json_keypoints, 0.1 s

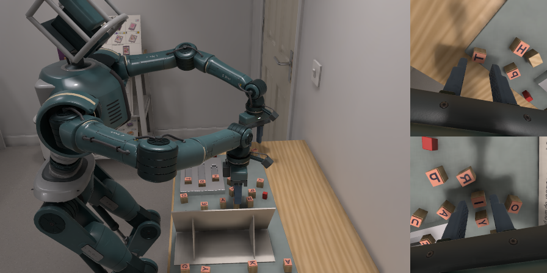R 496 -214 55, 0 0 -100, -8 -100 0, 35. L 595 88 69, 1 0 -100, -89 -45 -1, 36. Base. Camera 373 -1108 751, 3 88 -48, 100 -5 -3
{"right": {"points": [496.1, -214.4, 174.6, 497.8, -186.9, 54.7, 493.5, -241.6, 54.6]}, "left": {"points": [594.6, 87.7, 189.4, 570.4, 75.3, 69.3, 620.1, 100.7, 69.6]}, "base": [0.0, 0.0, 0.000]}

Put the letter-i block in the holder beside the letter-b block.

{"right": {"points": [495.8, -213.7, 158.9, 497.6, -186.2, 39.0, 493.3, -240.9, 38.9]}, "left": {"points": [594.5, 87.7, 189.5, 570.3, 75.3, 69.3, 620.0, 100.7, 69.6]}}
